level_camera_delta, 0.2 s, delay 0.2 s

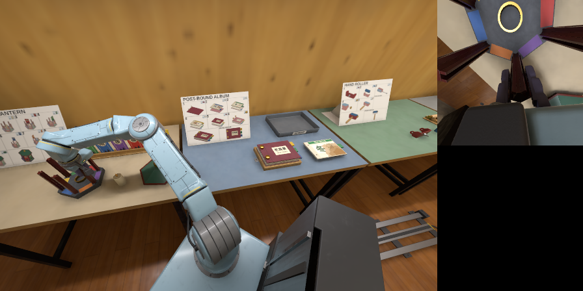R -616 560 402, -20 98 4, 20 0 98, 24. Camera 679, 0 69 72, 100 0 0

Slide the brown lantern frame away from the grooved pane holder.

R534495464500516500488
